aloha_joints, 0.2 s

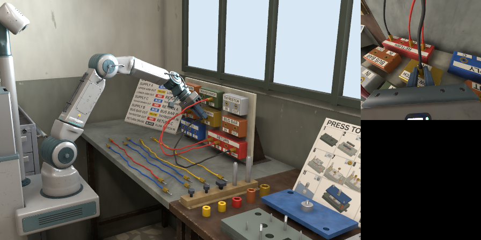R joints -12 29 -6 83 -40 45 22, 725 -16 169, 52 -43 -74, 0 86 -50, 15. Torso joints 379. Base. Camera -267 -1459 611, 50 83 -25, 86 -51 0
[-0.215, 0.498, -0.103, 1.447, -0.696, 0.782, 0.382, 0.13, 0.379, 0.000, 0.000, 0.000]

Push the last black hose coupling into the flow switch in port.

[-0.212, 0.495, -0.101, 1.451, -0.696, 0.775, 0.375, 0.26, 0.379, 0.000, 0.000, 0.000]
